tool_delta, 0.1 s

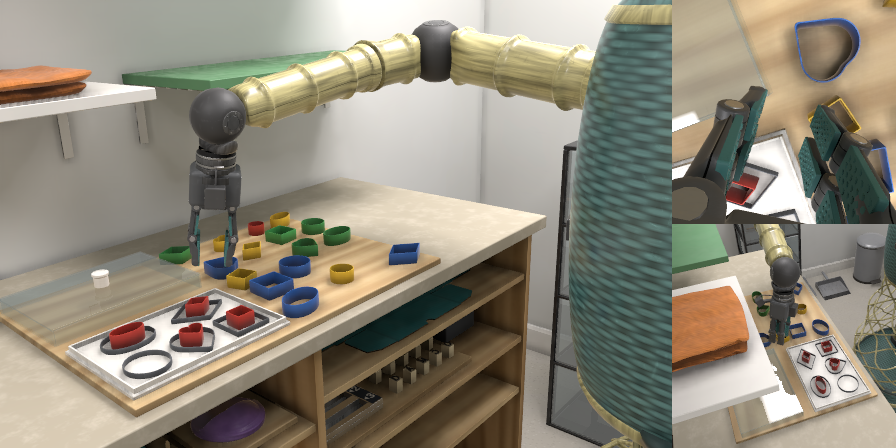R -225 384 1061, -15 98 8, 97 13 18, 40. Camera 469, -1 31 95, 100 4 0

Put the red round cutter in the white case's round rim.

R550514501507508482500
